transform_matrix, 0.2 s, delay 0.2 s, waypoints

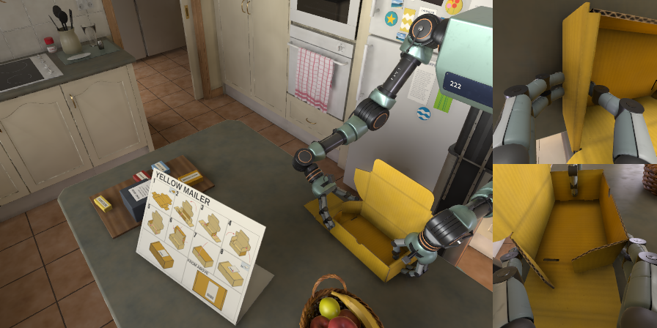R 517 -108 47, -5 88 -47, 100 5 -1, 126, tips 0 -82 142, 12 71 147, -12 70 147. L 510 120 29, 0 -30 -95, -2 -95 30, 25, tips 0 21 144, 12 -22 145, -12 -22 145. Base. Camera 1219 407 942, -41 -66 -63, -83 56 -4
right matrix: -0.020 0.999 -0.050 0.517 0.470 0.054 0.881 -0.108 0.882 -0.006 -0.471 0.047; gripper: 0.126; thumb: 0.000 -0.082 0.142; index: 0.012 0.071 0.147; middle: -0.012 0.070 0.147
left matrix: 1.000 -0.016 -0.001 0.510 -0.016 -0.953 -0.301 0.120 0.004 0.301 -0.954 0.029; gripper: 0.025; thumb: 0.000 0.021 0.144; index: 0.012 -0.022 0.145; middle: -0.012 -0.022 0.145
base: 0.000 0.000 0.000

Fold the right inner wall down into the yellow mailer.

right matrix: -0.017 0.999 -0.048 0.517 0.473 0.050 0.880 -0.108 0.881 -0.008 -0.473 0.046; gripper: 0.121; thumb: 0.000 -0.075 0.145; index: 0.012 0.068 0.148; middle: -0.012 0.069 0.147
left matrix: 1.000 -0.017 0.000 0.509 -0.016 -0.955 -0.296 0.121 0.005 0.296 -0.955 0.028; gripper: 0.003; thumb: 0.000 0.008 0.141; index: 0.012 -0.011 0.143; middle: -0.012 -0.011 0.143
base: 0.001 0.000 -0.001
